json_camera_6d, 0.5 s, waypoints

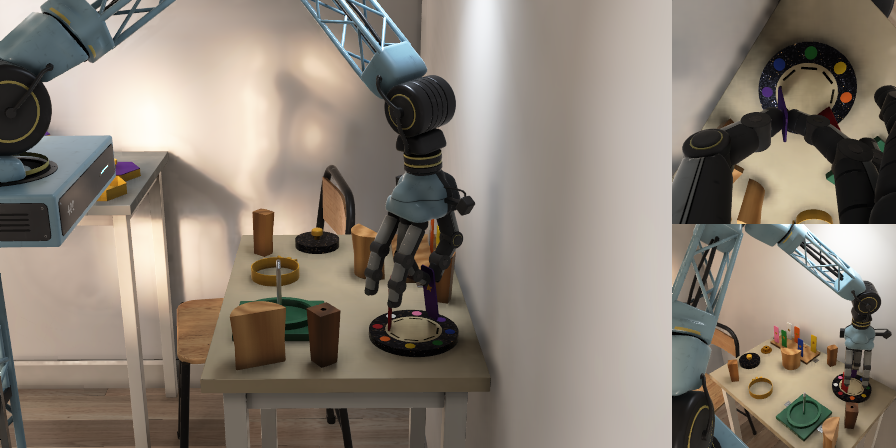R 151 78 1404, 9 93 36, -82 27 -50, 0, tips 0 -11 174, 30 95 176, 0 10 177, -30 94 176. Camera 1462, -1 -94 -34
{"arm": {"position": [0.151, 0.078, 1.404], "rotation": [0.565, 0.253, -0.786, -0.821, 0.272, -0.502], "gripper": 0.000, "thumb": [0.000, -0.011, 0.174], "index": [0.030, 0.095, 0.176], "middle": [0.000, 0.010, 0.177], "ring": [-0.030, 0.094, 0.176]}}

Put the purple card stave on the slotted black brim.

{"arm": {"position": [0.149, 0.084, 1.406], "rotation": [0.565, 0.253, -0.785, -0.820, 0.273, -0.503], "gripper": 0.000, "thumb": [0.000, -0.004, 0.172], "index": [0.030, 0.096, 0.176], "middle": [0.000, -0.002, 0.172], "ring": [-0.030, 0.094, 0.176]}}
